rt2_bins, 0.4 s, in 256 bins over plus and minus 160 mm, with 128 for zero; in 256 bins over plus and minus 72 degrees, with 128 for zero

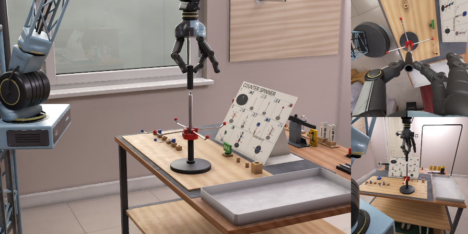R 645 148 402, 1 0 -100, 100 4 1, 17, tips 0 -23 175, 30 99 175, 0 17 178, -30 95 176. Base. Camera 564 -1870 702, 1 97 -24, 100 -1 -1

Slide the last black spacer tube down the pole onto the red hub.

0 128 128 103 128 128 128 251 128 128 128 128 128 128 128 128 128 128 128 128 128 128 128
